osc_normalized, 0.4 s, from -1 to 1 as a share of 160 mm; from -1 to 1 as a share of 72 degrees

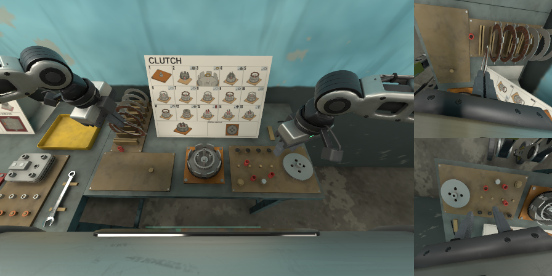R 322 -230 133, 0 0 -100, -33 94 0, 42. L 409 273 152, 16 -13 -98, 97 -17 18, 2. Base. Head 0 57. Camera 110 0 526, 54 0 -84, 0 -100 0

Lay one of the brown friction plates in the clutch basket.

[0.000, 0.000, 0.000, 0.000, 0.000, 0.000, 0.23, -0.100, -0.298, 0.013, -0.102, -0.151, -0.139, 1.00, 0.000, 0.000, 0.000, 0.000, 0.000]
